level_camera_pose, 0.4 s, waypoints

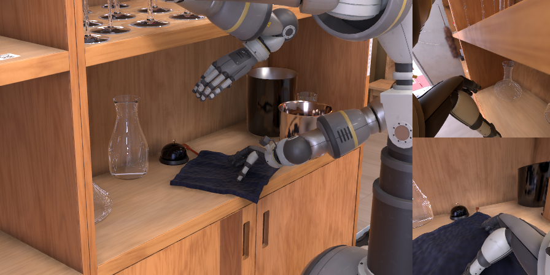R 80 698 1729, -76 66 1, -13 -17 98, 81, tips 12 -15 101, 18 89 104, 3 90 105, -9 87 103, -23 87 86. L 17 402 1479, -40 85 35, 70 4 71, 81, tips 13 10 103, 18 -89 104, 3 -89 105, -11 -90 102, -24 -88 86. Camera 718, 0 33 94, 100 0 0
R520675682424566501487483598081t500500500i500500500m500500500r500500500l500500500 L504600620460585535570504571081t500500500i500500500m500500500r500500500l500500500

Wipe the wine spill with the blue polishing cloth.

R518676680425566502487482598081t497508502r497504499l499501500 L504601620460585535570504571081
